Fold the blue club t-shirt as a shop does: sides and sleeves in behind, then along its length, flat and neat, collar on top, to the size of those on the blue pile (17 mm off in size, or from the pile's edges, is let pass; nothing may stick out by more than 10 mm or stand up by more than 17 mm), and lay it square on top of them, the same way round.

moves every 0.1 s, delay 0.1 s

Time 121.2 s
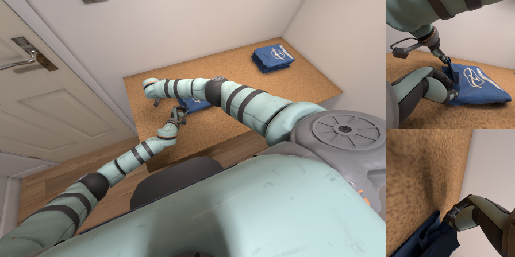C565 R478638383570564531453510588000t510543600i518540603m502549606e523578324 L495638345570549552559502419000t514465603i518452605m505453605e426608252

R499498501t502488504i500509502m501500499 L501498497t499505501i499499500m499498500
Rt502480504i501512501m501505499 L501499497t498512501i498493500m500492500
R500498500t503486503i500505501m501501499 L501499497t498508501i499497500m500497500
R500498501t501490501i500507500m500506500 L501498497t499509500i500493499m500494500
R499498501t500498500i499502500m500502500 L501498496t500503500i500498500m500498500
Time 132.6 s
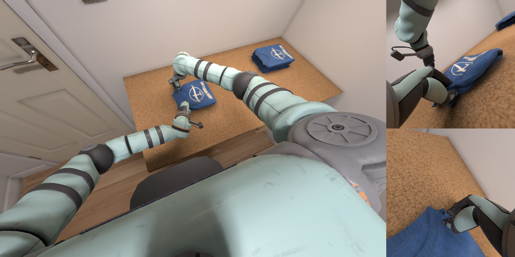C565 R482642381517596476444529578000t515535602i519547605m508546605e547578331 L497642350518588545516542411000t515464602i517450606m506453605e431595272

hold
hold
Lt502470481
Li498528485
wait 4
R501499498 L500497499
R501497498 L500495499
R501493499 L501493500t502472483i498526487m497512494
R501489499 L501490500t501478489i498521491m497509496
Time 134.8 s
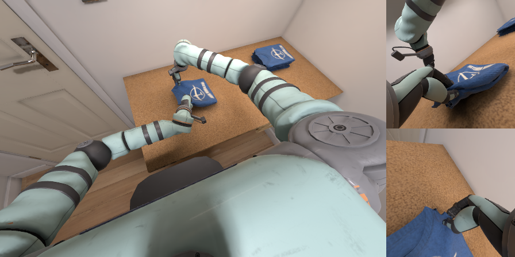C565 R484630382517596476444529578000t514535603i519547605m507546605e551574333 L499631350518588544516542411001t515465603i518451606m504452606e430592274

hold
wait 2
R500497499 L500497498
R500496499 L500496499
R500495499 L500495499500500499500
R501493499501501500500 L501493499
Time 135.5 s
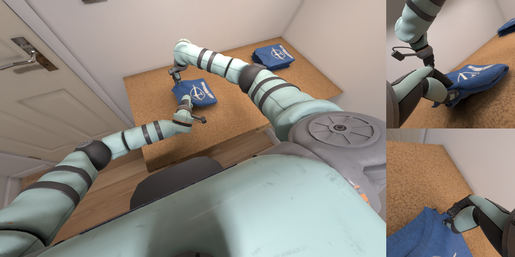C565 R484630382517596476444529577000t514535603i519547605m507546605e551573333 L499630350518588544516542411001t515465603i518451606m504452606e430592274

R502491500 L501491499500501499500
R503489500501501501500e504493503 L502489500500501499500
R503487500 L502487500500501498500
R504486501502500501500 L503486500500502498500
R505483501502501501500 L504484501500502498500e498492507
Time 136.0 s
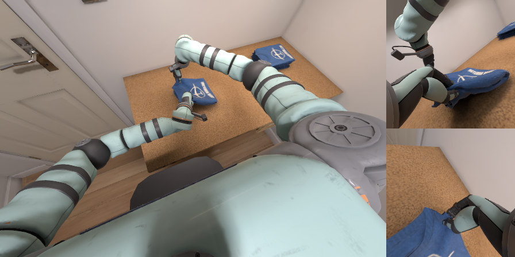C565 R485626383516596477445527579000t514535603i519547605m507546605e553571334 L501626350521587544516541410001t515465603i518451606m504453606e429591275

R507482502502501501500 L505482501499502497500
R507482503502501501500 L505481501499502497500
R507481503502501501500 L506481502499502498500
R508480502502501501500 L506481502499502498500
R508481502502501501500 L506481501500502497500
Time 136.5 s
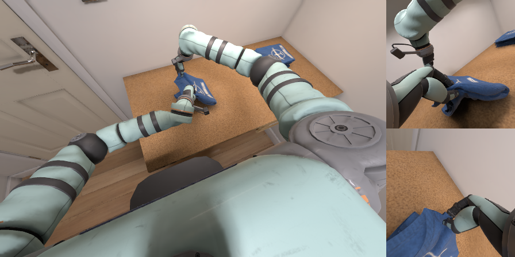C565 R489617385513597481446523581000t514535603i519547605m508547605e559567335 L504616351527587541514539409001t515465603i518451606m504453606e429587278

R508481503502501501500 L507481501500502497500e502491507
R508481503502501501500 L507482502499502498500e503489508
R508481504502501501500 L507481503499502498500e503490508
R508481505501501501500 L506481505500502497500e503490507
R507481508501501501500 L505481508500502497500e503488508
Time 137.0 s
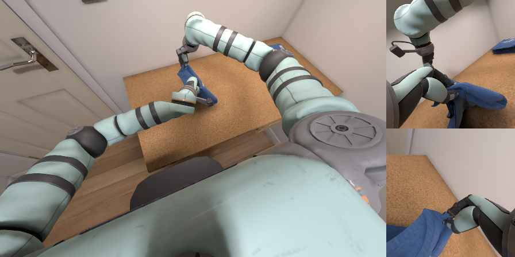C565 R493607388510598485447518583000t514535603i519547605m508547605e564563336 L508607353532586539512537408001t515465603i518451606m504453606e430582282

R506481511502501501500 L504481510499502497500e503486509
R505481514503501502500 L502482513499502497500
R503481517 L501481516
R503481518502501501500 L501481518500502498500
R503481519503501501500 L501481518499502497500
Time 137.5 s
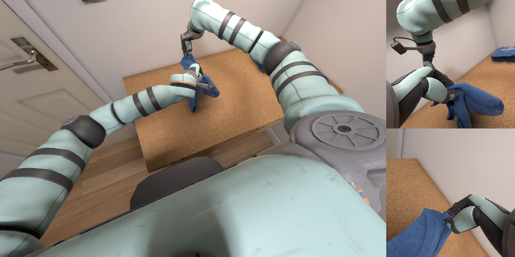C565 R497597395507599487448515584000t514535602i519547605m508547605e565558337 L510597360537585536511535407001t515465604i518451606m504453606e432575286

R503481519503501501500 L501481518499502497500
R503481519502501501500 L501481519500502497500
R503481518502501501500 L501481518500502497500
R503481517503501501500 L502482516500502498500t500481491i499518492m500508496
R505483514503501501500 L502483513500501498500t500482492i499517493
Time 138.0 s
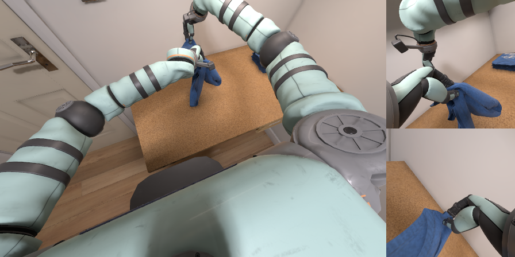C565 R498588407505599491449510585000t514535602i519547605m508547605e560553339 L512588371544584533509533406001t515465604i518451606m504453606e435566290

R505485511502501501500 L503485510499501498500t500483492m500507496
R505486508502501501500 L504487507500501498500t499485493i496515494m500507497e507485505
R505488504 L503488505500501498500e506487504
R504489502502501500500 L502490503500501499500
R503491501 L502492501500501499500
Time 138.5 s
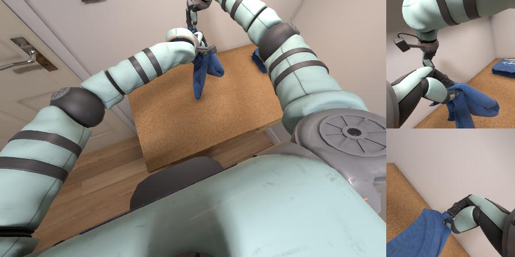C565 R501581414503600494450507587000t514535602i519547605m508547605e557549340 L514581378547582531508531405001t515466604i518451606m503453605e439558293

R502494500 L501494499
R501496499 L500496499
L500497499
hold
hold
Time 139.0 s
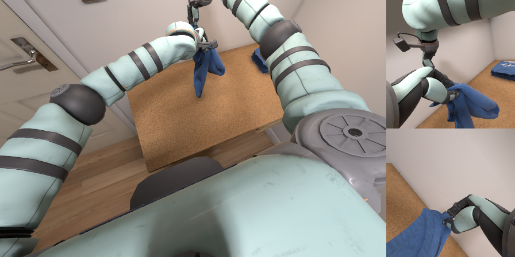C565 R502579415503600495451506587000t514535602i519547605m508547605e558548340 L515578379548582531507531405001t515466603i517451606m503453605e440557293

hold
hold
L499498497
hold
L499498497
hold
L499498498
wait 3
R500498497 L500499497
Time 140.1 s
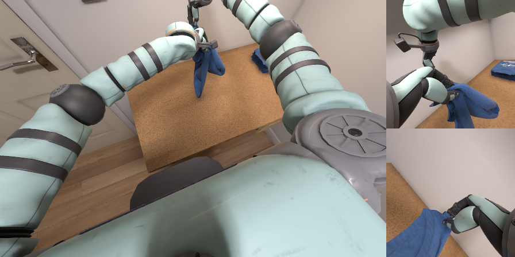C565 R502579415503600495451506587000t514535602i519547605m508547605e558548340 L515578379548582531507531405001t515466603i517451606m503453605e440557293

R501499496 L501500496
R502502495500499500500 L503502494500499500500
R503504493 L504503493
R505505491499499500500 L506505491501499501500
R506507489 L507508489501498501500
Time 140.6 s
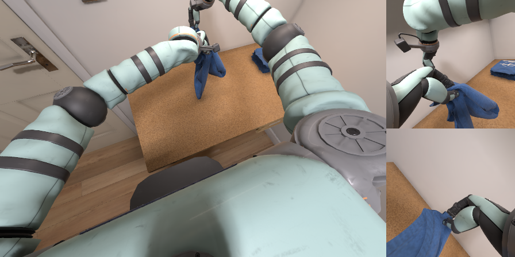C565 R504581413503600495450506587000t514535602i519547605m508547605e560549339 L516580377547582531508531405001t515466603i517451606m503453605e440559293

R507509487499498499500 L508509488501498500500
R508511486498497499500 L509511486501498501500e504505499
R508512485498498499500 L511513484501498501500e504501500
R508514483498498499500 L511514483502497501500e505501500
R507515482498497499500 L509514482502497502500e505501500
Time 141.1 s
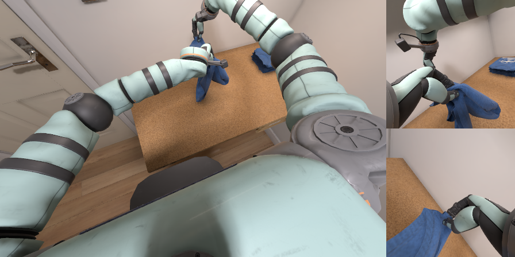C565 R508588406505600492447509584000t514535602i519547605m508547605e568553337 L522588370545582535512534407001t515466603i517451606m503453605e442562292

R505515481498497499500 L508514482501497502500e504500500
R503514482498497499500 L506514482501497501500e504502499
R501514482498497499500 L503514482502497501500e503511496
R498513482498498499500 L499513483501497502500e500516494
R494513483498499498500 L496512483501498502500e498515495
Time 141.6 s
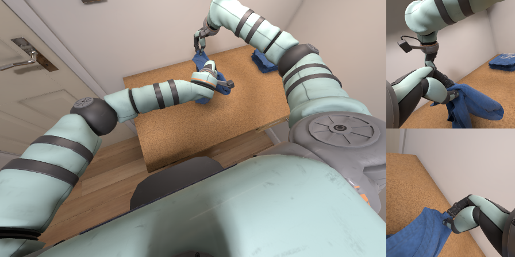C565 R510597397507599489443513581000t514535602i519547605m508547605e576558334 L525597361540582540516537408001t515466603i517451606m503453605e443565291

R491511484498499498500 L493511484501498502500
R488510484 L489511485500499502500
R485510484499500499500 L486510485500499502500
R482509485498500499500 L484509485500499502500
R480508485 L482509486500499503500e484507496
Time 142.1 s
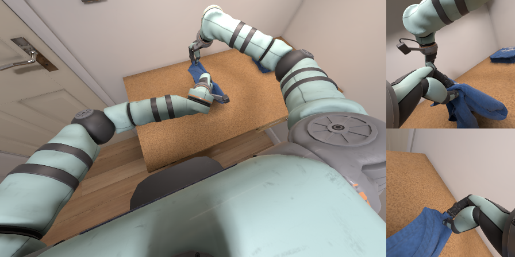C565 R504604388510599487443517580000t514535603i519547605m508547605e575562334 L519604353535584542517539409001t515466603i517451606m503453606e439573288

R479508485499500499500 L481509486500499503500e483506495
R478509486498500499500 L479509487500499502500e482507494
R476509487498500499500 L478509488500499502500e481506493
R475509487499500499500 L477510488500499502500e481506493
R476508488499500499500 L476509488501499503500e480505492
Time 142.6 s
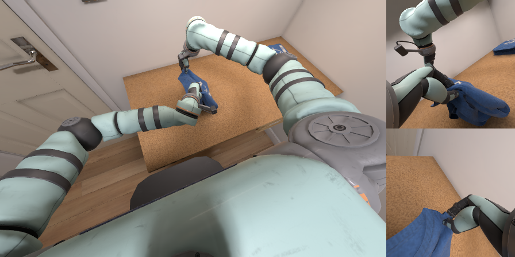C565 R492610381512598483443521580000t514535603i519547605m508547605e567565335 L508610347531585543517539410001t515466603i517451606m503453606e429577285

R476509488 L476509489501499503500e481504491
R476510489499500499500 L477510490500499502500t500482492i499516493e481504491
R476510489 L477511490500499502500t500484494i500515494e481504491
R477511490499500500500 L478512490e482503491
R478511491 L479511491500499501500e483502491
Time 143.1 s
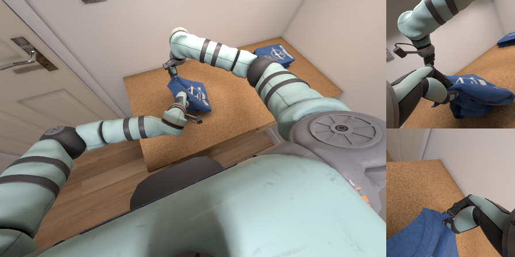C565 R479616375513597481443523579000t514535603i519547605m508547605e556568335 L495616341526586544516541410001t515465604i518451606m503453606e418580279

R479512491499500499500 L479512492500499502500t500484493e484502491
R480513491 L480513492e485502490
R480513492 L481513492500499501500e486502490
R481514493500500500500 L481514493500499501500
R482514493499500499500 L482514493500499502500
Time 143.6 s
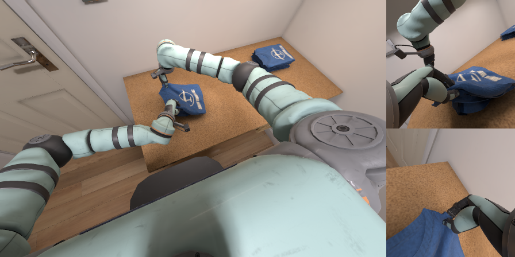C565 R468624372514597479444525579000t514535603i519547605m508547605e545572334 L484624337524586544517541411001t516465604i520451606m503453606e409582274

R482514493 L482514494
R482515493499499500500 L483515494500500501500
R483515494 L484514494500500502500e491500493
R484514494500500500500 L484514494500499502500e492499494
R486513494500500499500 L486513495
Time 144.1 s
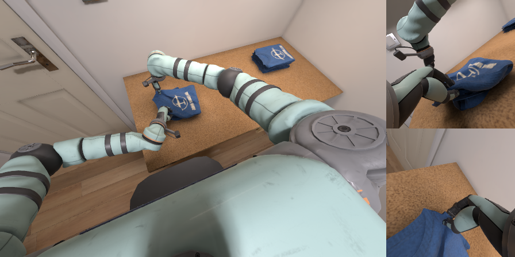C565 R458634369516596477444528578000t514535603i519547605m508547605e533574330 L474633334521587545516542411001t516465604i520451606m503453606e403583268

R488511495 L488511496500499501500
R490509496500500500500 L490509496
R492507497 L491508496500500501500
R494505497500500500500 L493506497
R495504497 L495504498
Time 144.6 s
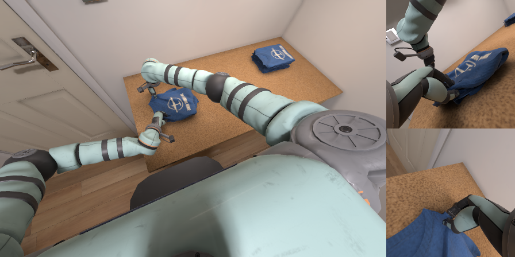C565 R452640367517596477444529578000t514535603i519547605m508547605e524575326 L468639332519587545517542411001t516465604i520451606m503453606e400584265

R497502498500500500500 L497503499
R499501499 L499501499
L500499499
hold
hold
hold
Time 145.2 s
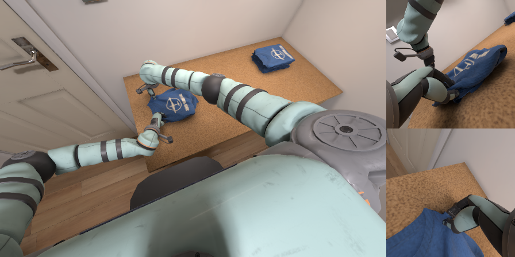C565 R451642367517596476444529578000t514535603i519547605m508547605e520575324 L467641332519587545517542411001t516465604i520451606m503453606e400585264

hold
L501499500
L501499501
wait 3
Lt499486494i497514494
Lt498493498i497508497m500503498
Lt497502500i498502499m500499499
Lt497505500i499499499m500497499
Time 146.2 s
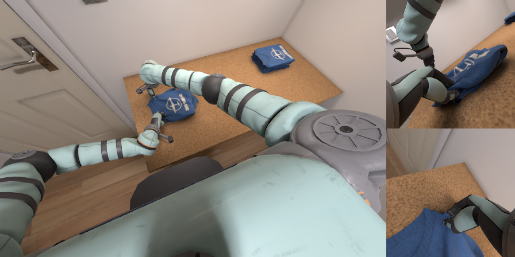C565 R451642367517596476444529578000t514535603i519547605m508547605e520575324 L467641333519587545517542411001t515466604i519451606m503453606e400585264

Lt498505500
Lt498504500
Lt499506500i500495500m500496500
Lt500504500i500496500
hold
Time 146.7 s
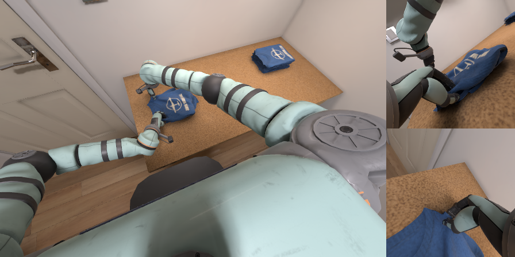C565 R451642367517596476444529578000t514535603i519547605m508547605e520575324 L467641333519587545517542411011t512473604i518449605m503449605e400585264

hold
Lt500505500i500495500m500495500
hold
hold
hold
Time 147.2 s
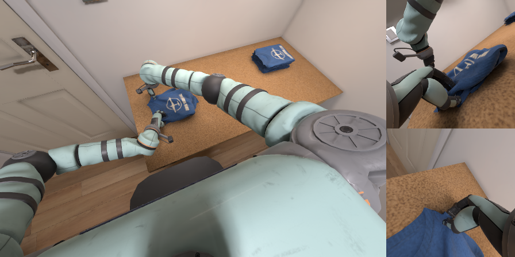C565 R451642367517596476444529578000t514535603i519547605m508547605e520575324 L467641333519587545517542411023t513478604i518443605m503443605e400585264

L501497499t500502500i500499500m500499500
L501494499
L500491499t500502500i500499500m500498500e498495504
L500490499i500499500e498494504
R502498499 L500492499i500499500
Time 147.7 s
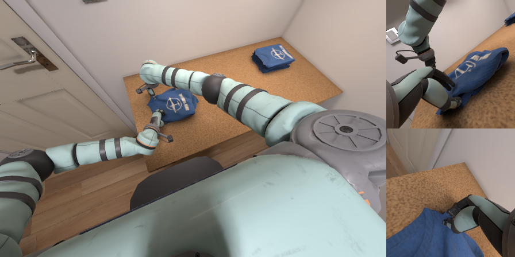C565 R451641366517596476444529578000t514535603i519547605m508547605e520575324 L467638332519587545517542411027t512480604i518441605m503441605e399583265

L500495500500500498500i500499500
L499496499499500495500t500502500i500498500m500499500
L497495499499501493500
L496494499498501490500t500503500i500497500m500497500
L494493500498501487500
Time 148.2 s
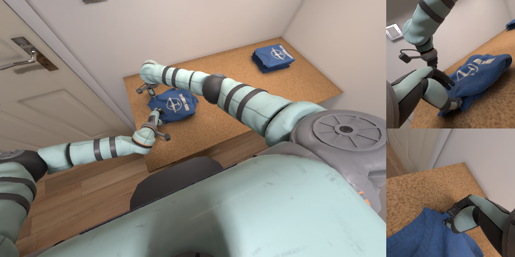C565 R451641367517596476444529578000t514535603i519547605m508547605e521575324 L466636332525586544519540410030t512482604i518439605m503439605e397582264

L494493500498502486500t500503500i500497500m500497500e488491494
L495493499497502486500
L495493499497501486500t500503500i500497500m500497500
L494493500498501486500
L495494499498501487500t500503500i500497500m500497500
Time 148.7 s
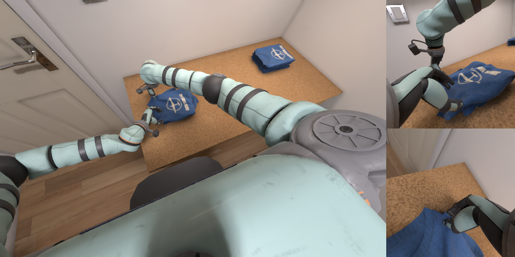C565 R451641367517596476444529578000t514535603i519547605m508547605e521575324 L463632332550578538527528408039t512486604i518435605m503435605e390578259

L496494499498501489500e494504488
L497495500499501491500e496506488
L498496500499501494500e498504493
Le499501497
L500499499500500499500
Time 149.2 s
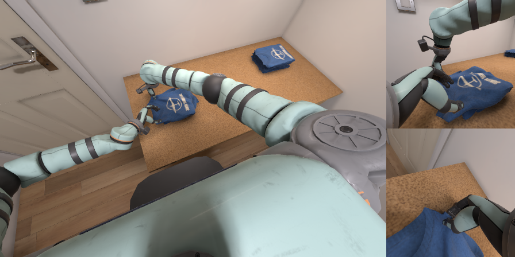C565 R451641367517596476444529578000t514535603i519547605m508547605e521575325 L462630332563569535529521407043t512488604i518433605m503432605e387579253

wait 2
L501498500
hold
L501499499
L500501498500499501500
L499503498499499502500i500501500m501501500
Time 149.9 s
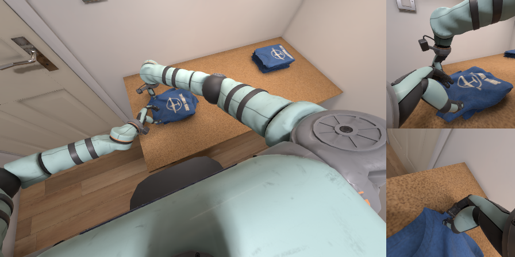C565 R451641367517596476444529578000t514535603i519547605m508546605e521575324 L462630332563569535530521407043t512488604i518433605m503432605e387580253

L498506498498499503500
L498508498498498504500t501500500m500501500
L498509497498497505500
L499510497497497505500t501497500i500502500
L499510498497497505500t500492500i500505500m500502500e504499507
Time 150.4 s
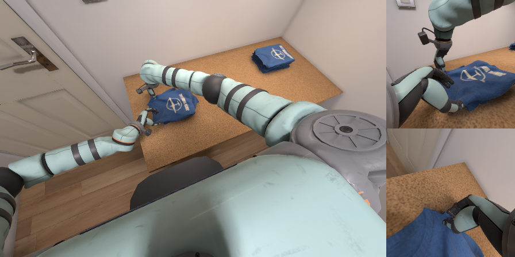C565 R451641367517596476444529578000t514535603i519547605m508546605e521575324 L460635331557574535532519407042t513488604i518433605m503433605e388581253

L499510498497498505500t500497500i500502500m500501500
L500509499498498504500t500501500i500499500m500501500
L501507499498498503500i500498500
L501503499498499502500i500499500
L501501500499499502500
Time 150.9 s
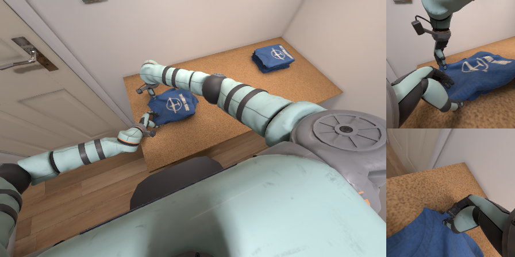C565 R451642367517596476444529578000t514535603i519547605m508546605e521575324 L459641331550580533534517408039t513486604i518435605m503435605e390582255

hold
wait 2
L501499499
L501500499
L500501499
L500501499
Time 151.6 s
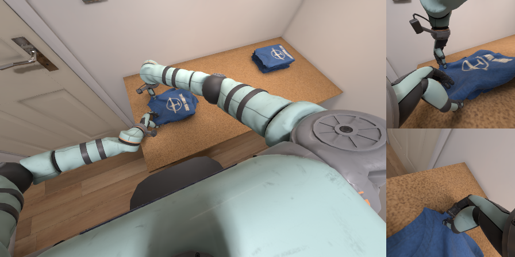C565 R451642367517596476444529578000t514535603i519547605m508546605e521575324 L459642331549581533534517408039t513486604i518435605m503435605e391582256

L501502500
L501503500t498501501
Lt498500501i500501500
L502501500t499485498i500510498m500505499
Lt500471491i499520495m500511497
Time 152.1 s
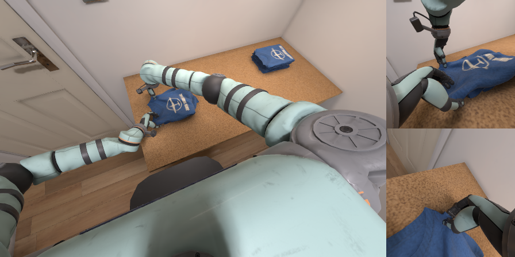C565 R451641367517596477444529578000t514535603i519547605m508546605e521576325 L459642331549581533534517408038t515485604i518435605m503435605e391582256

Lt502464485i499524492m500514496
R501498499 L501500500t502475489i499517494m500513497
Lt501491497i500508498m500508499
Lt500497500i500506500m500504501
Lt500500501i501504500
